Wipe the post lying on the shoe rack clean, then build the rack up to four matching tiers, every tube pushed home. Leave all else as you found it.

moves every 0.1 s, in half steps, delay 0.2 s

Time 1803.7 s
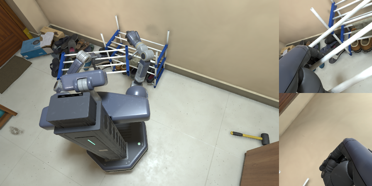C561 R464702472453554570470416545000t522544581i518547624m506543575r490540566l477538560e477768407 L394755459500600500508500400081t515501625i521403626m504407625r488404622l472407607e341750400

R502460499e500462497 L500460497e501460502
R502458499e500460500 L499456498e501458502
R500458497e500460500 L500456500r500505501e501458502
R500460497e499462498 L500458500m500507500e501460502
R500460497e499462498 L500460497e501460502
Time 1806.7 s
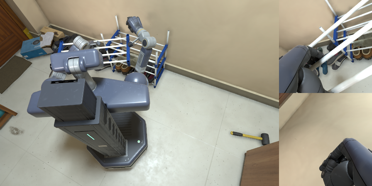C561 R468680477456554572472416546000t522544581i518547624m506543575r490540566l477538560e479744410 L399732467500600500505500400080t515500625i520403626m504407625r488404623l472407607e343726408

Lr500505500 B511499492
B511500491
B510500491
Lr501506501 B510499492
B510499492
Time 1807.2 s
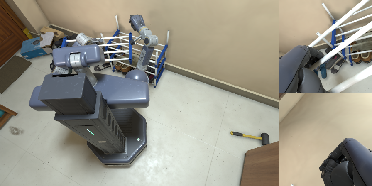C561 R473680482458554573473416547000t522544581i518547624m506543575r490540566l477538560e482744414 L403733474500600500501500400080t515500625i520403626m504407625r487404622l472407607e346726417

B510500492
Lr500505500 B510500492
Lr500504500 B509500493
B509500493
Lr500505501 B508499493
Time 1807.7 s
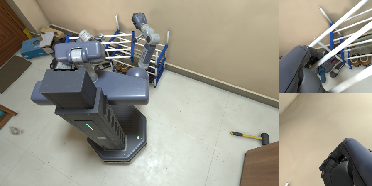C561 R477680486461554574475416548000t522544581i518547624m506543575r490540566l477538560e484744418 L407732480500600500498500400080t515500625i520403626m504407625r488404622l472407607e348726425

B507499494
B506500495
Lr500504500 B506500496
B505500496
B504500497
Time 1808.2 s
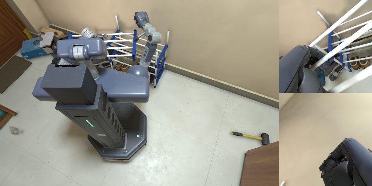C561 R481680489462554575476416548000t522544581i518547624m506543575r490540566l477538560e486744421 L410732485500600500496500400080t515500625i520403626m504407625r487404622l472407607e350726431

Lr501505501 B503500498
B501500499
Lm500507499
Lr500504500 B501500499
Li500515502
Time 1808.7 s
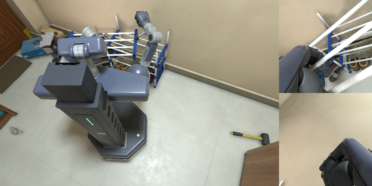C561 R482680490463554575476416549000t522544581i518547624m506543575r490540566l477538560e487744422 L412733486500600500495500400080t515500625i520403626m504407625r488404622l472407607e351726434

B503500498
Lr500505500 B504500497
B505500496
B505499495
Lr500506501 B506499495
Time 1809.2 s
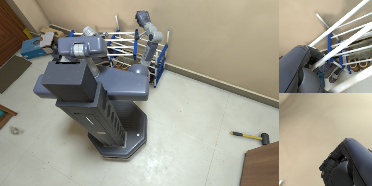C561 R483680491463554576477416549000t522544581i518547624m506543575r490540566l477538560e487744423 L413732488500600500494500400080t515501625i521403626m504407625r488404622l472407607e352726435

B507500494
B508500494
Lr501505500 B509500493
Lr501504500 B509500493
B510499492
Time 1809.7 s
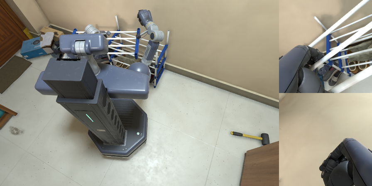C561 R487680494465554577478416549000t522544581i518547624m506543575r490540566l477538560e489744425 L416732492500600500492500400080t515501625i520403626m504407625r487405622l472407607e354726441

Lr500505501 B510499492
B510500492
B510500491
Lr500504500 B511499491
B511499492
